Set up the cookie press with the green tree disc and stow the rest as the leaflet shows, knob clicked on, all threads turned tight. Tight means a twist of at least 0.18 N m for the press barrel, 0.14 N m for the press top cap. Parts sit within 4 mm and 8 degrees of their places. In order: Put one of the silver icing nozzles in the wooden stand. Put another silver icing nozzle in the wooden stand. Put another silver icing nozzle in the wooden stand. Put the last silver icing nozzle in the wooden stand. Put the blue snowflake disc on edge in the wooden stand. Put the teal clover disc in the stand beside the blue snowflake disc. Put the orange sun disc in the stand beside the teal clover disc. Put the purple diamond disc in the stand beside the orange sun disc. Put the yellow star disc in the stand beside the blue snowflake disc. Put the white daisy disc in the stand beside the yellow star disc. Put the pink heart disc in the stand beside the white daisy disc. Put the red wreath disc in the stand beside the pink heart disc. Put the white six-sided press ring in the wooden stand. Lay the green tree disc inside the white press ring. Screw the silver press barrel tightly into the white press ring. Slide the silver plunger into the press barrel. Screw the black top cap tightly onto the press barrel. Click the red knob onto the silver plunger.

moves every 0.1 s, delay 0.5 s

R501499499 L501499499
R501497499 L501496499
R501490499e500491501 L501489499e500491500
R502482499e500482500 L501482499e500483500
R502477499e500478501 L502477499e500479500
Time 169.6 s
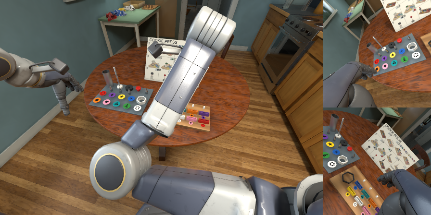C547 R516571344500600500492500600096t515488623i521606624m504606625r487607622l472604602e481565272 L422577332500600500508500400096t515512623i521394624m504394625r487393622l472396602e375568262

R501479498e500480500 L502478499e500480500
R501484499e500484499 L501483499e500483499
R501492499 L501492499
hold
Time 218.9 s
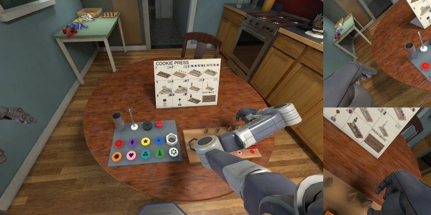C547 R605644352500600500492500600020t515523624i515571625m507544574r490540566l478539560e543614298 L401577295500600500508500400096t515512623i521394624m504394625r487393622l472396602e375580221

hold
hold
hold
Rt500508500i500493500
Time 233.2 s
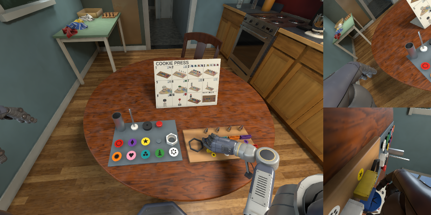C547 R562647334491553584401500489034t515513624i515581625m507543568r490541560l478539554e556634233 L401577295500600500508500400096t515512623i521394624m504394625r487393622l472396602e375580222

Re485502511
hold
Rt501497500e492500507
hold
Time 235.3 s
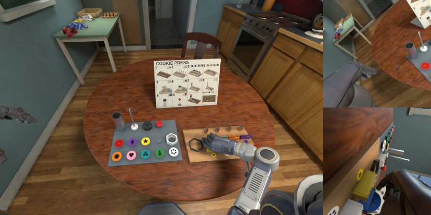C547 R562647333491553584401501489035t515512625i515581625m507543574r490540566l479539560e547635240 L401577296500600500508500400096t515512623i521394624m504394625r487393622l472396602e375580222

R500482499499500501500t503497499
R488483498490500500500t500500499
R475491497479500498500t498502500
R467496495473500497500e515500511
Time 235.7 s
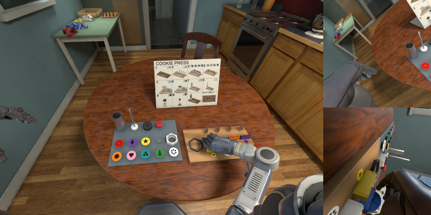C547 R562647333491553584401501489035t515512625i515581625m507543574r490540566l479539560e546635241 L402577295500600500508500400096t515512623i521394624m504394625r487393622l472396602e376580222

R464497495471501498500
R458499493468501498500t501505500
R457500494469500498500
R458499495471500498500
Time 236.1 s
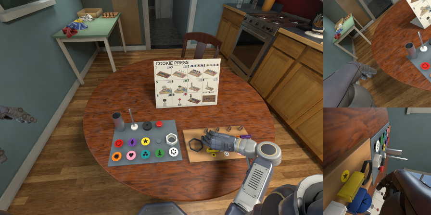C547 R556642333492566575401500489037t517510624i515581625m507543574r490540566l479539560e548635244 L401577295500600500508500400096t515512623i521394624m504394625r487393622l472396602e375580222

R457499494471500498500
R455499493472500499500
R453500493473501499500
R450501493474501499500
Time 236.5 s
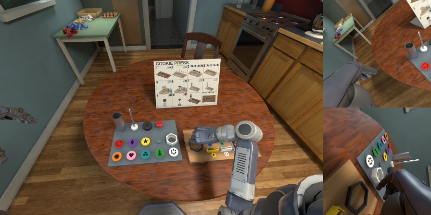C547 R540642329496592539400499490036t515512624i515581625m507543574r490540566l479539560e557634253 L401577295500600500508500400096t515512623i521394624m504394625r487393622l472396602e375580222

R448501493475500499500
R447502492477500499500
R446503491479501499500
R448504491482501500500
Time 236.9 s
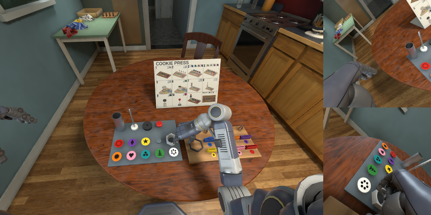C547 R520643325499600497400499491035t515512624i515581625m507543574r490540566l479539560e561631270 L401577295500600500508500400096t515512623i521394624m504394625r487393622l472396602e375580221

R453505491486501501500
R465505493490501501500
R478504495494501501500
R490502498
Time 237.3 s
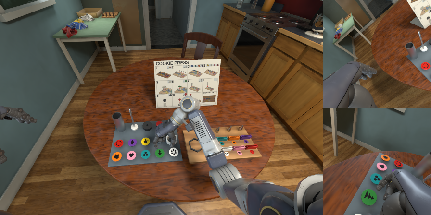C547 R496643320502592462400499491035t515512624i515581625m507543574r490540566l479539560e554625283 L402577295500600500508500400096t515512623i521394624m504394625r487393622l472396602e376580221

hold
hold
hold
hold
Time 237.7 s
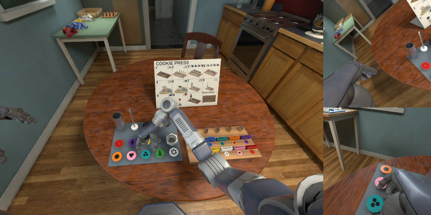C547 R480645317502585447400498492035t515512624i515581625m507543574r490540566l479539560e547622288 L402577295500600500508500400096t515512623i521394624m504394625r487393622l472396602e376580221

hold
hold
R502499499
hold
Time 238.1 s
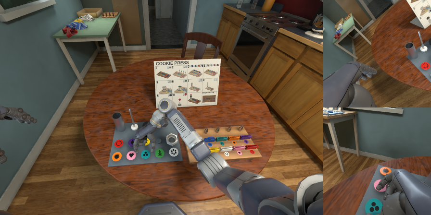C547 R479645317501585447400497493035t515512624i515581625m507543574r490540566l479539560e547622288 L402577295500600500508500400096t515512623i521394624m504394625r487393622l472396602e376580221

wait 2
R501511500
R501521500
R500519499
R501513499
R501508499
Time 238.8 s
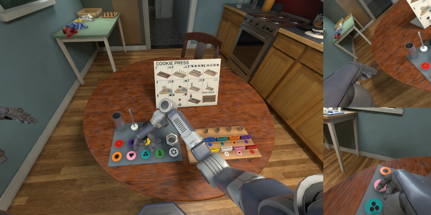C547 R480645317501585447400497493035t515512624i515581625m507543574r490540566l479539560e547622288 L402577295500600500508500400096t515512623i521394624m504394625r487393622l472396602e376580221

R501504499
R501502499
R501501499t500499500
Rt499499500
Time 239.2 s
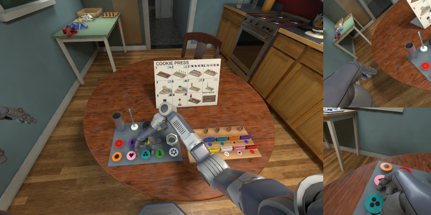C547 R480652317501585447400497493035t515512624i515581625m507543574r490540566l479539560e547623286 L402577295500600500508500400096t515512623i521394624m504394625r487393622l472396602e376580221

hold
Rt499503500i500496500
Rt499511500i500489500
Rt499505500i500496500r500500499l500500499
Rt499508499i501494499m500500497r500500497l500500497
R501499499l501500497
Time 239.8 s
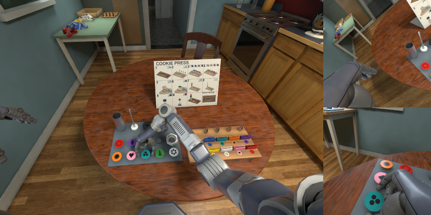C547 R480654317501585447400497493035t516512624i515581625m507543574r490540566l479539560e547623286 L402577295500600500508500400096t515512623i521394624m504394625r487393622l472396602e376580221

R501490499t499507499i501494500m500500497r500500497
R503479500i500494500m500500497r500500497l501501498
R517470502503500500500i500493499m500500497l500500498
R533468504507500500500t501507499i500492499m500500497r500500497l500500498
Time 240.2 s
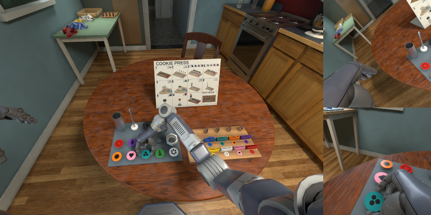C547 R480654317502585447400497493027t516517624i515575625m507543573r490540565l478539558e547623286 L402577295500600500508500400096t515512623i521394624m504394625r487393622l472396602e376580221

R548474506511500501500m500500497l500500498e523504494
R557482508514500501500e531505491
R560488508517499501500i501493499m500501498r500501498l500501498e539503489
R560491507519499501500e544500486
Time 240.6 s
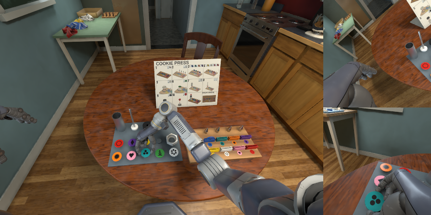C547 R483646318502586449400497493026t515518624i515575625m507543569r490540561l479540555e548623287 L402577295500600500508500400096t515512623i521394624m504394625r487393622l472396602e376580221

R559493506520500501500e546499480
R558495506522500502500r499502499e545498475
R556496506524499502500e539499468
R555497505525499501500e526502463
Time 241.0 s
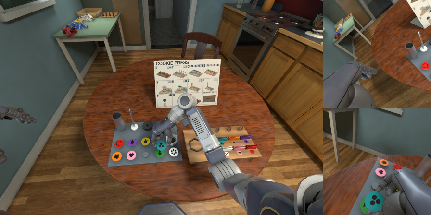C547 R505638322500595468400497492026t516518624i515574625m507544566r490540559l479540553e561625282 L402577295500600500508500400096t515512623i521394624m504394625r487393622l472396602e376580221

R553499504525500501500e508508459
R552500505526500502500
R550501505527500502500
R549503505528500502500
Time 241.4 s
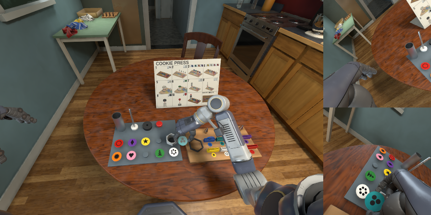C547 R530636326497600502400498491026t516518624i515574625m507544565r490542557l478541552e579625271 L401577295500600500508500400096t515512623i521394624m504394625r487393622l472396602e375580221

R548504504529499502500
R546505504529499501500
R541507504527500501500
R534509503523500501500
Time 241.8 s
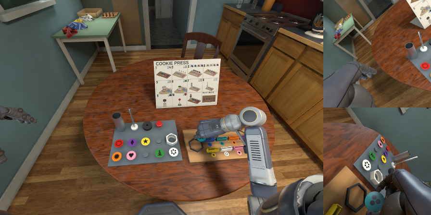C547 R553635330495591541400498491026t516518624i515574625m507544565r490542557l478541552e577630253 L401577295500600500508500400096t515512623i521394624m504394625r487393622l472396602e375580222

R523511502516499501500
R512511501508499500500
R504507500503500500500
hold
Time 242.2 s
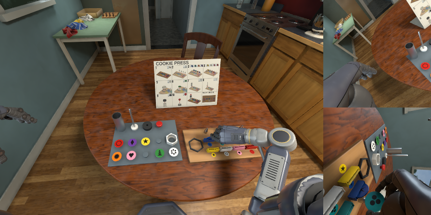C547 R572637333492566575401499490026t516518624i515574625m507544565r490542557l478541552e566633245 L401577295500600500508500400096t515512623i521394624m504394625r487393622l472396602e375580222

hold
hold
hold
R501502499
